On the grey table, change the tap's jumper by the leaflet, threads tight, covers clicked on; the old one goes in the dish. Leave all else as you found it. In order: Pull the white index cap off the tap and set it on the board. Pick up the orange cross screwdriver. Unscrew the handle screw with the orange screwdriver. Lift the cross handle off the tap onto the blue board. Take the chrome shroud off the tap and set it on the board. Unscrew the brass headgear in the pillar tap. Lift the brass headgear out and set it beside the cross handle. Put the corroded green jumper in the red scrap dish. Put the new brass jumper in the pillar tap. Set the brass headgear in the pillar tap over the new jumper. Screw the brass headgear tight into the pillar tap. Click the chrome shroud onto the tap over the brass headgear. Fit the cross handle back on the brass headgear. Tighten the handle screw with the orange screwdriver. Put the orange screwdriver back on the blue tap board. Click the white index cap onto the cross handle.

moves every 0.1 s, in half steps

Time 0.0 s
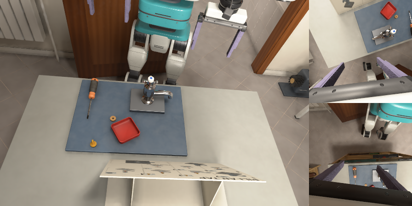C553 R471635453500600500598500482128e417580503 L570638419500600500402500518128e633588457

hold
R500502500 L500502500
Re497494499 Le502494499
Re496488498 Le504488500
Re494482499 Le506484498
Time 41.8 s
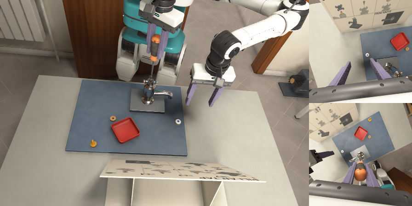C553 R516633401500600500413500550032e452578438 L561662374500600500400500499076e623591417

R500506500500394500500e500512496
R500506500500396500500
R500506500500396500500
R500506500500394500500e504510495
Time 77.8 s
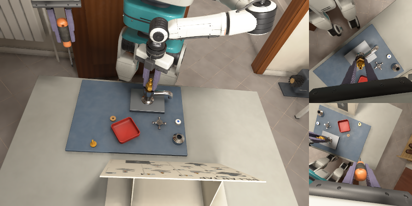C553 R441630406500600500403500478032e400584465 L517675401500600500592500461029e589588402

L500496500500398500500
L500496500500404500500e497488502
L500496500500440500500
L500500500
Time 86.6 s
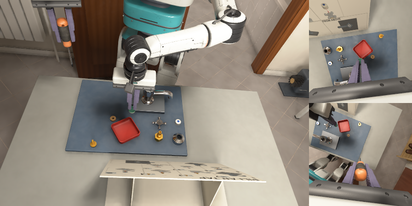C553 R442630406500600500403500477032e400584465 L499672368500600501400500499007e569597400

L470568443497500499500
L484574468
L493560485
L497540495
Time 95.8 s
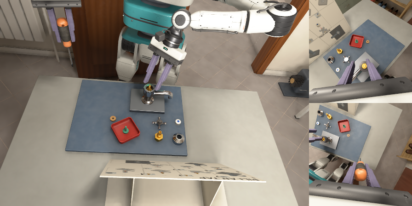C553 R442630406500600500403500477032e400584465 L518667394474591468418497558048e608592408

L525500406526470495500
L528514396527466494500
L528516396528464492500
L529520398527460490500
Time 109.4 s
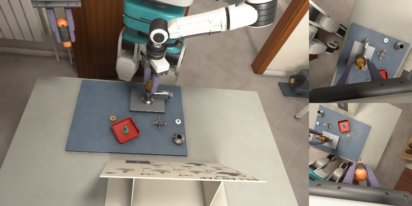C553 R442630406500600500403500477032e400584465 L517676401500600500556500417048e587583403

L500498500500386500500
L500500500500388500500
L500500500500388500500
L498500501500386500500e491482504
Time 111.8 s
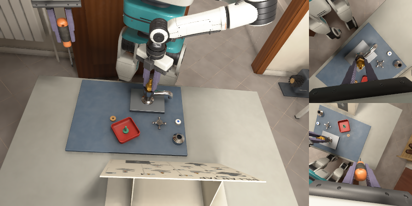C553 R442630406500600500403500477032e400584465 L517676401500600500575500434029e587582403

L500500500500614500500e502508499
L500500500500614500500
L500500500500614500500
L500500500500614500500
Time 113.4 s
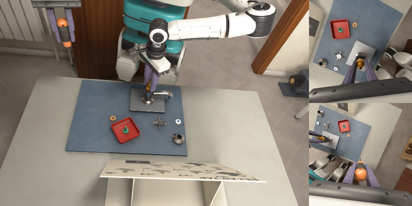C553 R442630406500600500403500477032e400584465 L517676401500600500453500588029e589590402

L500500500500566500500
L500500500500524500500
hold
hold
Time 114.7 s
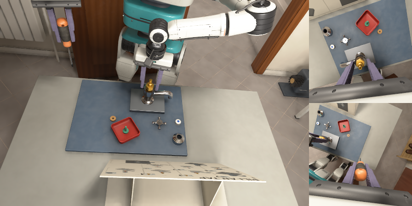C553 R442630406500600500403500477032e400584465 L516676401500600500400500504048e589589402

L501500502500386500500e498492501
L500500500500386500500
L500500500500386500500e497488502
L500500500500386500500
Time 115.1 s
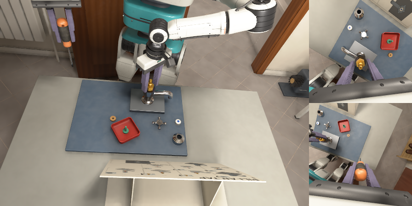C553 R442630406500600500403500477032e400584465 L517676401500600500433500426048e588587402

L500500500500388500500
L500500500500388500500e497488502
L500500500500386500500
L500500500500386500500
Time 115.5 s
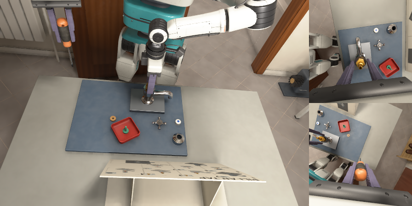C553 R442630406500600500403500477032e400584465 L517676401501600500514500401048e587584403

L500500500500386500500
L500500500500386500500e495482503
L500500500500386500500
L500500500500386500500
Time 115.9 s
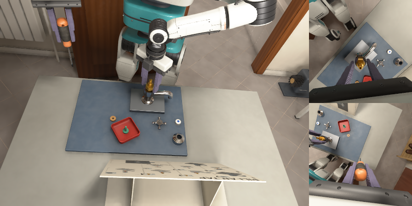C553 R442630406500600500403500477032e400584465 L517676401500600501585500447048e586582403

L500500500500386500500
L500498500498388501500
L498498501500388500500e492480505
L500500500500386500500
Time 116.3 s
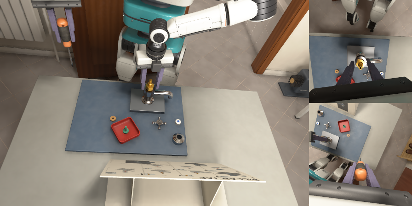C553 R442630406500600500403500477032e400584465 L516676401500600500595500531048e586579404

L500500500500394500460
L501500502500434500460
L500500500500478500460
hold
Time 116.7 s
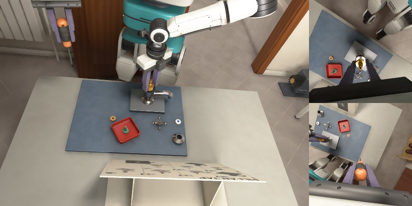C553 R442630406500600500403500477032e400584465 L517676401500600500576500565030e585576405

L500500500500500500462
hold
hold
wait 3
L500500500500548500500
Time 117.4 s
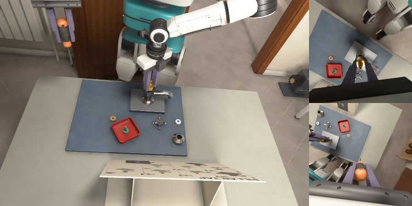C553 R442630406500600500403500477032e400584465 L517676401500600500579500562029e585577405

L500500500500598500500
L500500500500614500500
L500500500500614500500e502512496
L500500500500612500500
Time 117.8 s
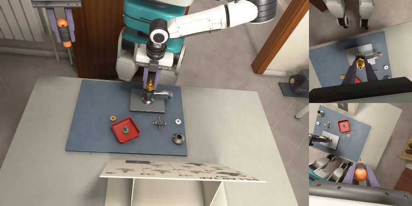C553 R442630406500600500403500477032e400584465 L517676401500600500598500480029e586580404

L500500500500612500500
L500500500500614500500
L500500500500614500500e503512498
L500500500500614500500
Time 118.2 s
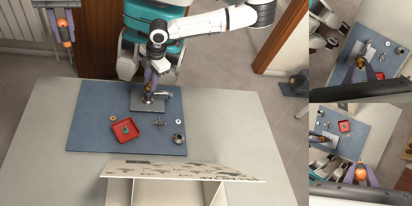C553 R442630406500600500403500478032e400584465 L517676401500600501549500413029e587583403

L500500500500614500500
L500500500498614501500e502506499
L500500500498614501500
L500500500500614500500
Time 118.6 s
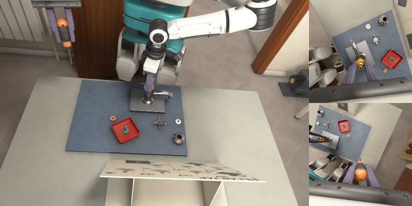C553 R442630406500600500403500477032e400584465 L517676401500600500464501407029e588585402

L500500500500614500500
L500500500498614501500e500504500
L500500500498614501500
L500500500498614501500
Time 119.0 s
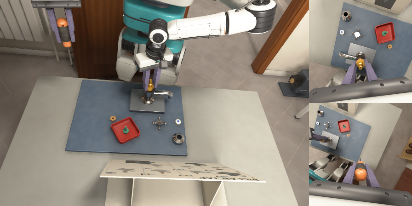C553 R441630406500600500403500477032e400584465 L517676401500600500405500468029e588587402

L500500500498612501500
L500500500500612500500
L500500500500614500500e504504500
L500500500500614500500
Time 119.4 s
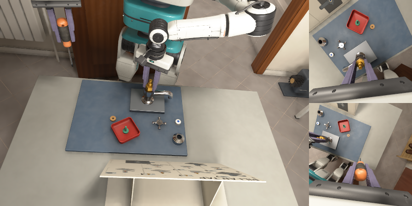C553 R442630406500600500403500477032e400584465 L517677401500600500414500551029e589589402

L500500500500614500500
L500500500500614500500e504504500
L500500500500606500519
L500500500500566500500
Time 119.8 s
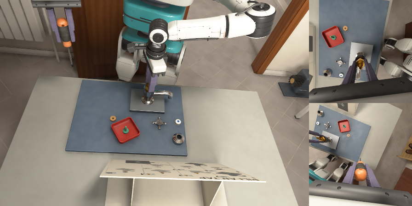C553 R442630406500600500403500477032e400584465 L517677401500600500477500597030e589591402

L500500500500524500500
hold
hold
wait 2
L500500500500456500500
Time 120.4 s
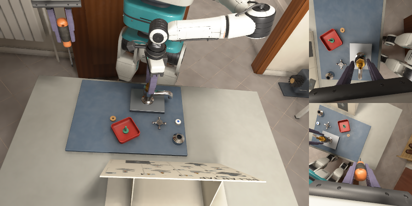C553 R442630406500600500403500477032e400584465 L517677401500600500481500598048e589591402

L500500500501412502500e501492502
L500500500500400500500
L500500500500398500500
L500500500500398500500
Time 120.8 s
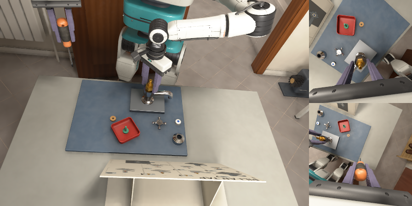C553 R442630406500600500403500477032e400584465 L517677401500600500421500562048e589590402

L500500500500398500500e498492501
L500500500500398500500
L500500500500398500500
L500500500500398500500e498490501
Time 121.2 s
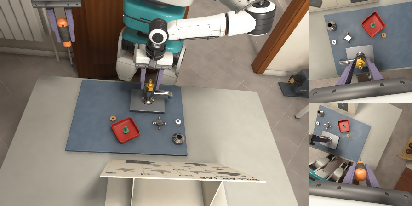C553 R442630406500600500403500477032e400584465 L517677401501600500401500488048e589589402

L500500500501398502500
L500500500500398500500
L500500500500398500500
L500500500500398500500e497488502
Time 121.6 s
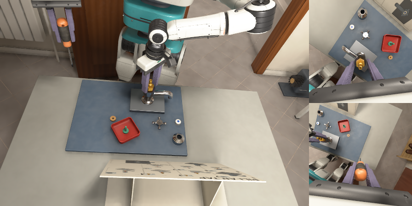C553 R442630406500600500403500477032e400584465 L517677401501600500438500422048e588587402

L501500502500398500500
L500498500500398500500
L500498500498404501460
L500500500498440501460
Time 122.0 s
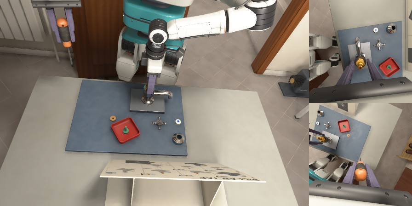C553 R442630406500600500403500477032e400584465 L517676401500600500510500400048e588585403

L500502500500480500460
hold
L500500500500500500470
hold
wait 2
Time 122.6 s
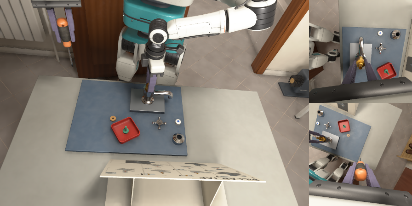C553 R442630406500600500403500477032e400584465 L517677401500600500519500402030e588585403

L500500500500544500500e500498500
L500500500500586500500
L500500500500598500500
L500500500500598500500
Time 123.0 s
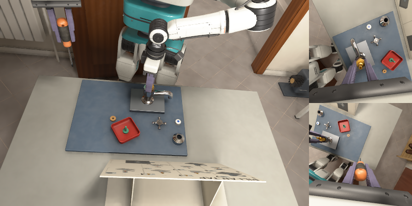C553 R442630406500600500403500477032e400584465 L517677401500600500468500405029e588586402

L500500500500600500500e502508499
L500500500500600500500
L500500500500600500500
L500500500500600500500e497504499
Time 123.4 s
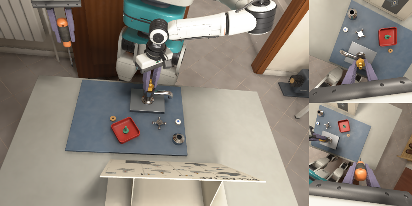C553 R442630406500600500403500477032e400584465 L517677401500600500411500453029e589588402

L500500500500600500500
L500500500500600500500
L500500500500600500500
L500500500500600500500e500502500
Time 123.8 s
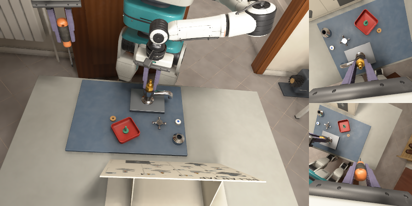C553 R442630406500600500403500477032e400584465 L517677401500600500404500528029e589590402

L500500500500598500500
L500500500500592500500
L500500500500558500500
L500500500500522500500
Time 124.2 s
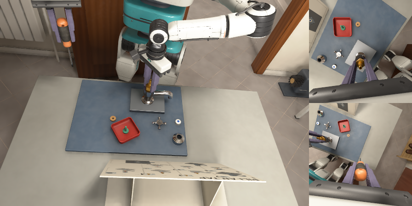C553 R442630406500600500403500477032e400584465 L517677401500600500437500577030e590591402

hold
L500500500
L500500500500506500518
hold
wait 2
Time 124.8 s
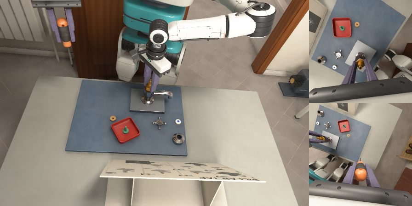C553 R442630406500600500403500477032e400584465 L517677401500600500437500578029e589591402

hold
hold
L500498500
L500486500
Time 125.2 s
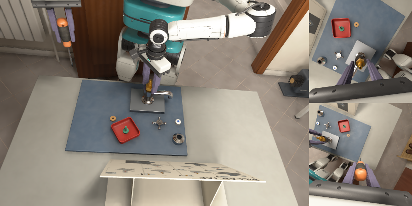C553 R442630406500600500403500477032e400584465 L517677401500600500439500580048e589591402

L500470500
L502442499
L505422492500496500516
L527436464500484500500e528468513
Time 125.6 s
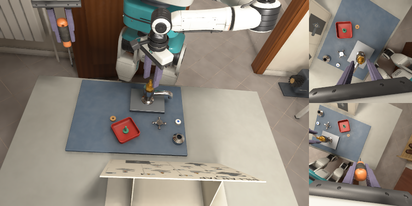C553 R442630406500600500403500477032e400584465 L517665400500600500438500579048e591585403

L549466433500472500500
L564492414500466500500
L567506407500464500500
L567510407499462498500
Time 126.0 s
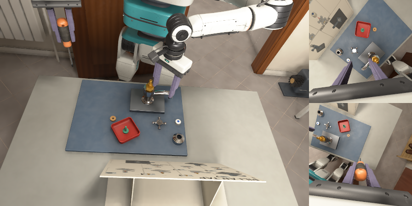C553 R442630406500600500403500477032e400584465 L530661383499600500421499562064e601585406

L567512407499462498500
L565520408499460498500
L561532413499458498500e504514500
L549560433499456498500e497522495
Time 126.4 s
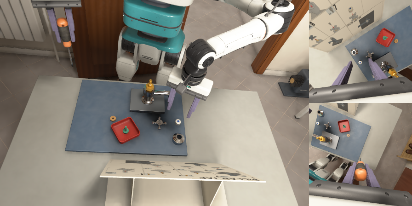C553 R442630406500600500403500477032e400584465 L544666363500600501406500535064e604589406

L534586452497454499500e496534493
L517596475497460499500
L505588492498468501500
L497566499498478501500
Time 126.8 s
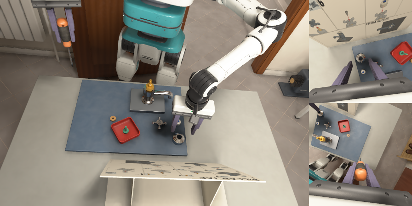C553 R442630405500600500403500477032e400584465 L549685356500600501400500505064e602597405

L497540502498488501500
L498518501
L500504500499498498500
hold
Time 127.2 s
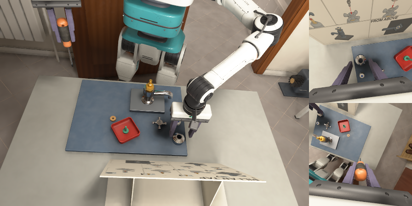C553 R442630406500600500403500477032e400584465 L548690357500600500400500499064e602600404

L499500498500500500500
L500500500
L500502500
L500510500
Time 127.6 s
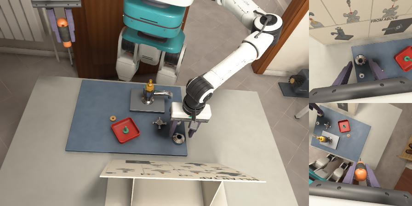C553 R442630406500600500403500477032e400584465 L548691356500600500400500499064e601600404

L500522500
L499534498
L499538498
L500532500
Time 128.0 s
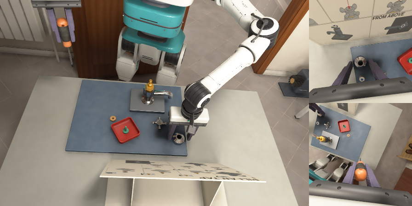C553 R442630406500600500403500477032e400584465 L548697356500600500400500499064e600603403

L500522500
L500510500
L500504500
hold
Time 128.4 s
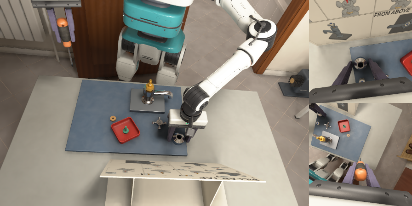C553 R442630406500600500403500477032e400584465 L548700356500600500400500499064e599605403

L500500500500500500460
L500500500500500500460
L500500500500500500460
hold
L500500500500500500460
